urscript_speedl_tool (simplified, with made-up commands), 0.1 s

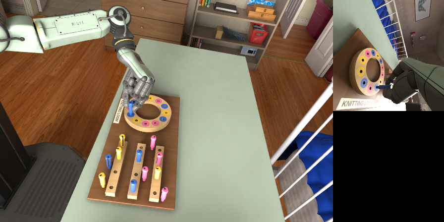R -47 508 529, -23 81 -54, 87 -8 -49, 1, tips 18 42 148, 21 71 150, 8 54 75, -14 51 68. Camera 582, 9 70 71, 99 -13 0

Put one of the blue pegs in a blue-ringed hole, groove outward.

speedl(in_tool([-0.001, 0.001, -0.004, 0.00, 0.00, 0.00]), a=5)
rq_move(248)
set_thumb([-0.001, -0.014, 0.001])
set_index([-0.005, 0.027, 0.002])
set_middle([0.000, 0.000, 0.000])
set_ring([0.000, 0.000, 0.000])
